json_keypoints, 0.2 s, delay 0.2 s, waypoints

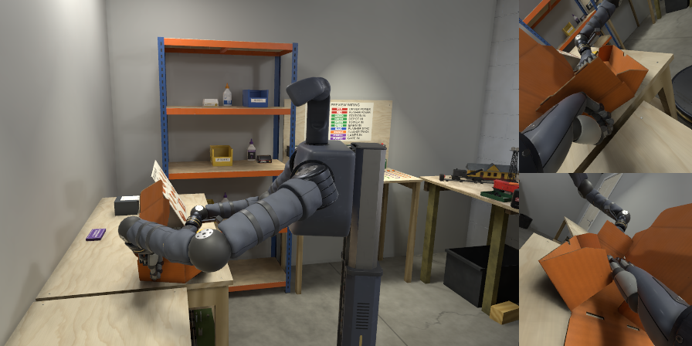R 517 -112 3, 4 51 -86, 21 83 51, 29, tips 54 104 75, 27 144 97, 4 153 101, -17 145 98, -40 124 84. L 543 136 52, 0 -4 -100, 2 100 -4, 0, tips 16 -44 123, 24 -53 125, 6 -50 125, -10 -41 60, -21 -40 54. Base. Camera 145 1227 607, 7 -98 -20, -100 -7 1
{"right": {"points": [512.4, -173.6, 105.9, 512.2, -132.4, -9.5, 522.4, -91.3, 15.7], "thumb": [53.9, 104.2, 74.6], "index": [26.6, 143.6, 96.7], "middle": [4.1, 153.3, 101.5], "ring": [-17.3, 144.5, 97.6], "little": [-39.9, 123.7, 83.8]}, "left": {"points": [543.4, 141.5, 171.9, 543.6, 146.3, 51.5, 543.3, 126.3, 52.4], "thumb": [16.2, -43.7, 123.3], "index": [24.0, -53.2, 125.1], "middle": [6.1, -50.1, 125.3], "ring": [-10.1, -41.2, 60.2], "little": [-21.2, -40.1, 54.4]}, "base": [0.0, 0.0, 0.000]}

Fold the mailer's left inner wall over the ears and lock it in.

{"right": {"points": [513.6, -175.7, 96.1, 510.9, -133.5, -18.9, 521.7, -92.6, 6.4], "thumb": [56.3, 103.2, 74.8], "index": [26.2, 143.5, 97.0], "middle": [3.8, 153.2, 102.2], "ring": [-17.2, 144.6, 97.4], "little": [-40.1, 122.9, 84.7]}, "left": {"points": [546.5, 152.4, 172.1, 545.6, 147.2, 51.8, 545.3, 126.4, 54.5], "thumb": [15.8, -45.6, 122.3], "index": [23.5, -51.4, 124.5], "middle": [5.1, -49.7, 124.6], "ring": [-10.0, -40.5, 59.7], "little": [-21.2, -39.9, 53.5]}}
